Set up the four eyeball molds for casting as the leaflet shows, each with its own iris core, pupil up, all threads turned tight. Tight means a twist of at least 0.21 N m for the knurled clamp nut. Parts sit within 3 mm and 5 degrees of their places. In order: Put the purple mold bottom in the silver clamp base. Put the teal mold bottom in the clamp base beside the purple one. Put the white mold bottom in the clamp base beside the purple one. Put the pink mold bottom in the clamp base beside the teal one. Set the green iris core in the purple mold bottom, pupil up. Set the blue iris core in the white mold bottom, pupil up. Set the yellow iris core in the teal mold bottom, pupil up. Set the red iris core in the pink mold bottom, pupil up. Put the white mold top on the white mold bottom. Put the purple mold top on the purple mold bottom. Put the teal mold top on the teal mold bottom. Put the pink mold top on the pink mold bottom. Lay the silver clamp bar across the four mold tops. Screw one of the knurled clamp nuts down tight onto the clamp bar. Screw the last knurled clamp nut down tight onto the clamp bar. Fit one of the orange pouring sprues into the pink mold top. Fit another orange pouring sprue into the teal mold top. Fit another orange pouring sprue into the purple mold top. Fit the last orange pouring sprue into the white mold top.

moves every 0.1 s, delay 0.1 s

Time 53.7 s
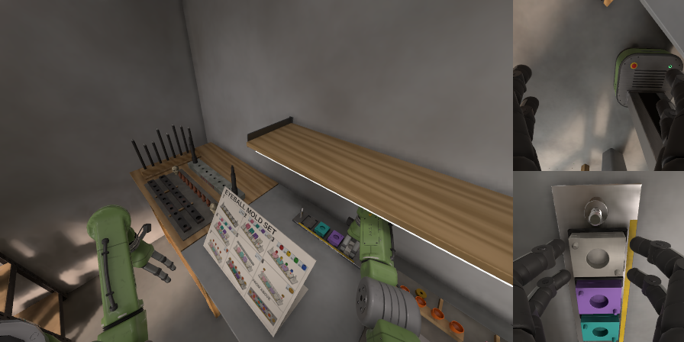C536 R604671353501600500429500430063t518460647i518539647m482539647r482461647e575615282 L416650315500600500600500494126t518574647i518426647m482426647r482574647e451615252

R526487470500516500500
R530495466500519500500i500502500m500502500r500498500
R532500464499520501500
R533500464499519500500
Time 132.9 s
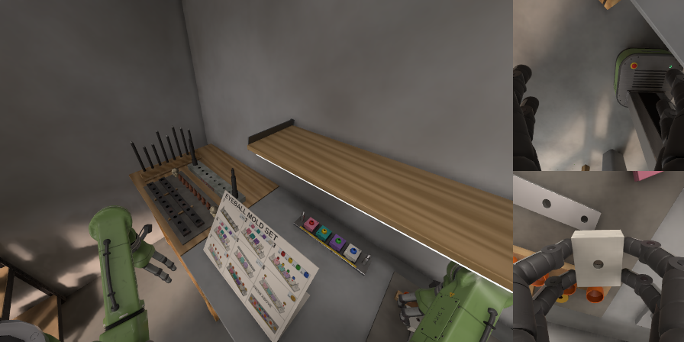C536 R622664293501600499408501540043t518471646i518529646m482529646r482470646e567626244 L417651316500600500600500494126t518574647i518426647m482426647r482574647e451616253

R468499546501510500500
R468499546501509500500
R470499547501509501500
R473499549501509501500
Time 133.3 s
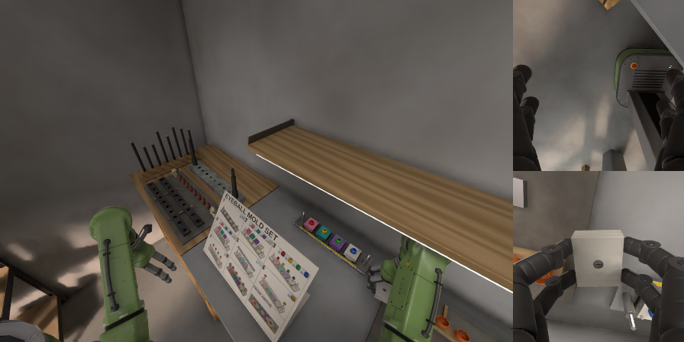C536 R609664312501600499415501552043t518471646i518529646m482529646r482470646e568628251 L417651316500600500600500494126t518574647i518426647m482426647r482574647e451616253

R477499551501509500500
R482498552502509500500
R490497547502509500500
R499497540502508500500
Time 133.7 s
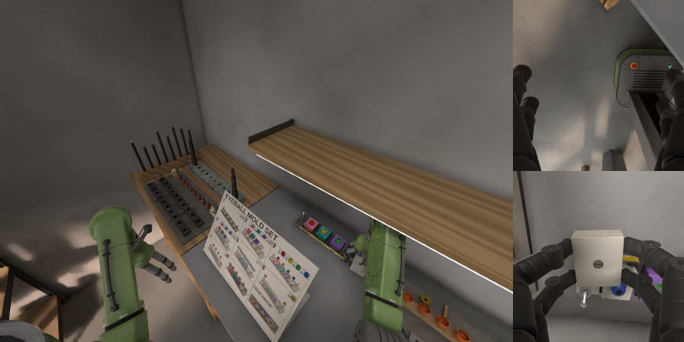C536 R600664333501600499422501563043t518471646i518529646m482529646r482470646e570628265 L417651316500600500600500494126t518574647i518426647m482426647r482574647e451616253

R508498533502506500500
R513499527502505500500
R514503519501504500500
R513506513501503500500
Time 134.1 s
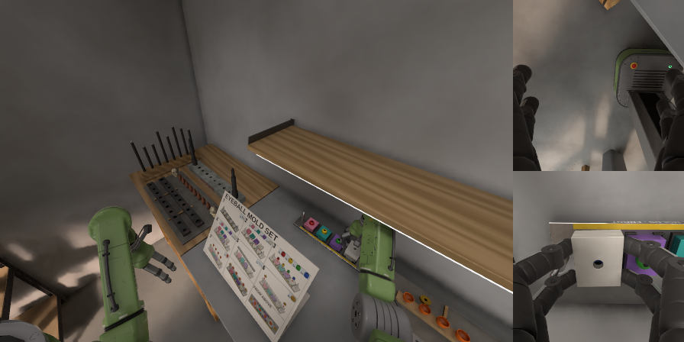C536 R602664346501600500428501570043t518471646i518529646m482529646r482470646e574626278 L416651316500600500600500494126t518574647i518426647m482426647r482574647e451616252

R509504506
hold
hold
R500499498501500500500
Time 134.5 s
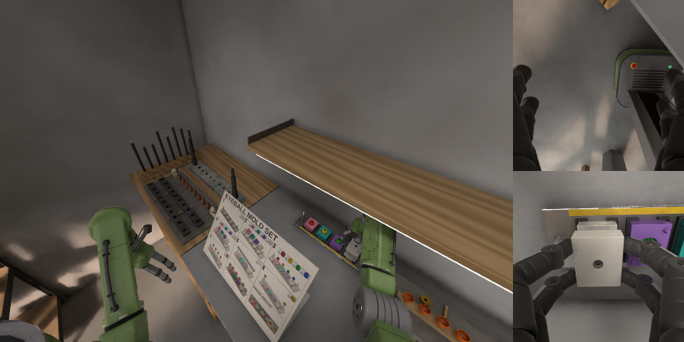C536 R605666349501600500430500571043t518471646i518529646m482529646r482470646e576626281 L416651315500600500600500494126t518574647i518426647m482426647r482574647e451616252

R500499499
hold
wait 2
R500499498
hold
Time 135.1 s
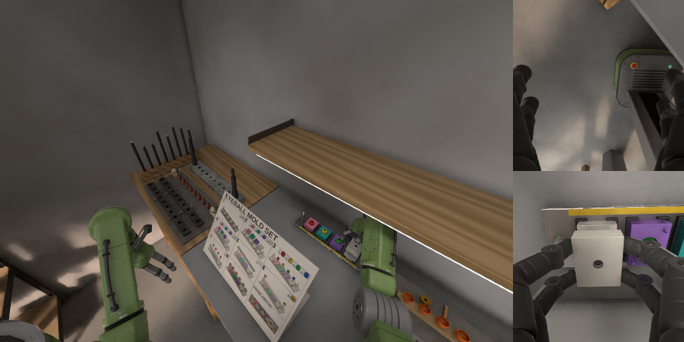C536 R605666349501600501430500571043t518471646i518529646m482529646r482470646e576626281 L416651316500600500600500494126t518574647i518426647m482426647r482574647e451616252

R500499498
hold
hold
R500502499
R500506499
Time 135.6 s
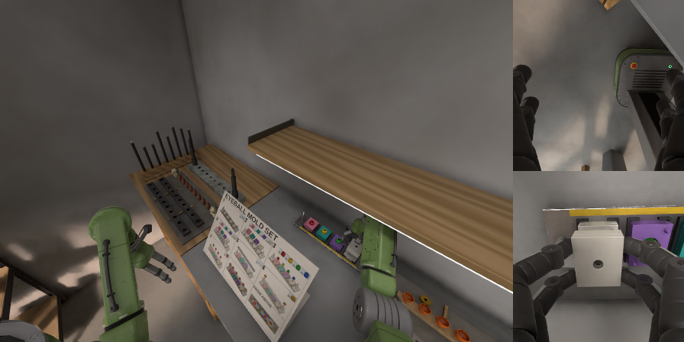C536 R605666349501600501430500571043t518471646i518529646m482529646r482470646e576626281 L416651316500600500600500494126t518574647i518426647m482426647r482574647e451616252

R500508499
R500507499
R500506499
R500505499
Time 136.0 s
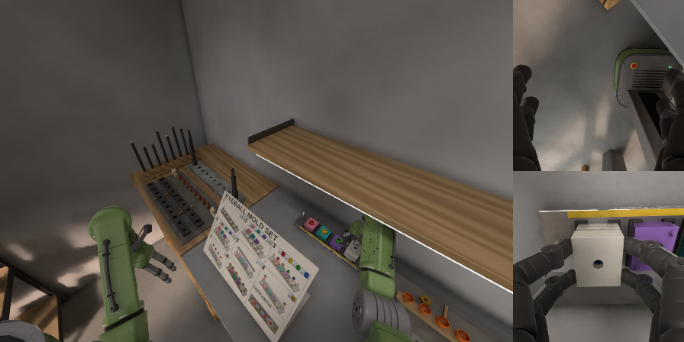C536 R605670349501600501430500571043t518471646i518529646m482529646r482470646e576628280 L416651316500600500600500494126t518574647i518426647m482426647r482574647e451616252

hold
R499500499
hold
hold
